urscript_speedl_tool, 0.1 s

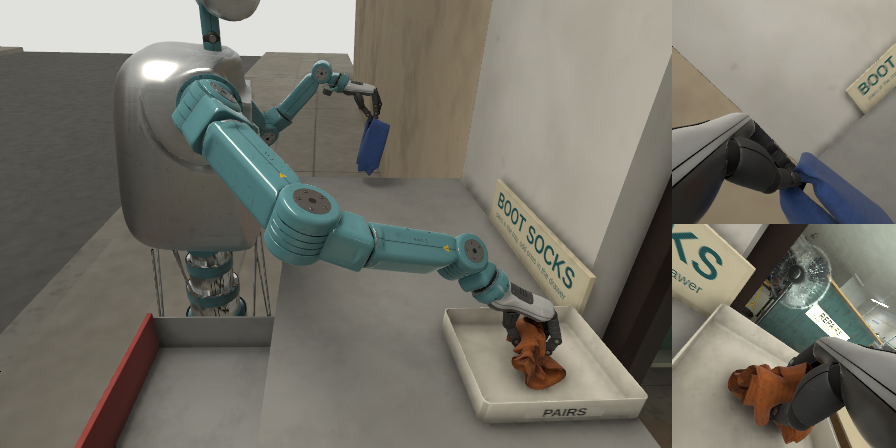R 362 545 569, 23 97 -8, 92 -25 -31, 12, tips 9 29 124, 22 55 125, 4 58 126. L 136 355 1430, 42 91 -1, -91 42 2, 0, tips 15 -37 126, 17 -52 126, 5 -47 124. Base. Camera 1401, 1 47 88, 100 -2 0

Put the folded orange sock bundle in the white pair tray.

speedl(in_tool([-0.001, -0.082, 0.029, 0.00, 0.00, 0.00]), a=5) # right
rq_move(255) # right
set_thumb([0.000, 0.000, 0.000]) # right
set_index([0.000, 0.000, 0.000]) # right
set_middle([0.000, 0.000, 0.000]) # right
speedl(in_tool([0.000, 0.000, 0.000, 0.00, 0.00, 0.00]), a=5) # left
rq_move(255) # left
set_thumb([0.000, 0.000, 0.000]) # left
set_index([0.000, 0.000, 0.000]) # left
set_middle([0.000, 0.000, 0.000]) # left
set_base([0.000, 0.000, 0.00])
